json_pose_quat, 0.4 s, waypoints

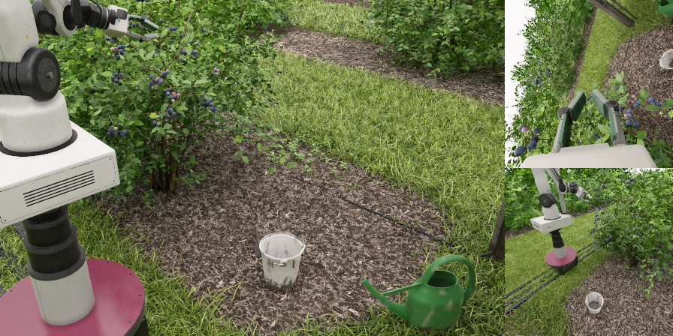R 487 141 1020, 93 -14 -34, -37 -43 -82, 15. Camera -302 -1198 1335, 59 65 -47, 74 -67 0
{"arm": {"position": [0.487, 0.141, 1.020], "rotation": [0.254, -0.672, 0.469, -0.513], "gripper": 0.015}}

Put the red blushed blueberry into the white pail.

{"arm": {"position": [0.487, 0.149, 0.912], "rotation": [0.260, -0.682, 0.445, -0.519]}}
